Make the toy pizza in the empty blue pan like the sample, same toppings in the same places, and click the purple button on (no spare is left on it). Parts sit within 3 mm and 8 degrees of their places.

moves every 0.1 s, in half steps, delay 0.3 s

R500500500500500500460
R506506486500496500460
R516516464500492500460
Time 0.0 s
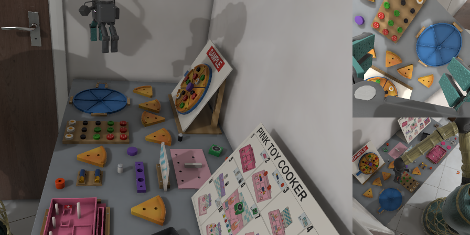C530 R449594527501600500451500587112e421488421

R529528440500488500460
R539536423500482500460e531526432
R542542413500478500460e535534420
R543544411500476500480e531534419
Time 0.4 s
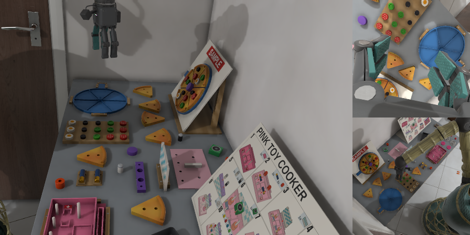C530 R452597522501600500448500585071e422488417

R543544409500474500500e529538420
R543542409498472501500e527540418
R543542411497472499500e523544419
R543544409499472498500e520548416
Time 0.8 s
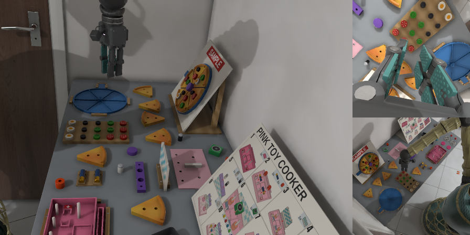C530 R461606502500600501434500575024e429495401

R543544409500470500500e516550417
R543542411498470501500e513552421
R545544410497470499500e510556419
R545544410499470498500e506556418
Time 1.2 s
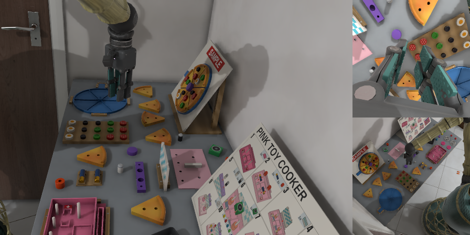C530 R471616482500600501419500559024e434505381

R543542409499470498500e501556422
R543542411497470499500e497558425
R545542410498470501500e496562428
R545542410500470500500e492562429
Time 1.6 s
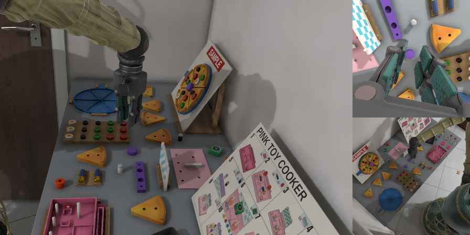C530 R481626462500600501408500538024e436518363

R545542410499472498500e487560433
R544542408497472499500e486562437
R543542411497472499500e486562442
R545542410499474498500e483560447
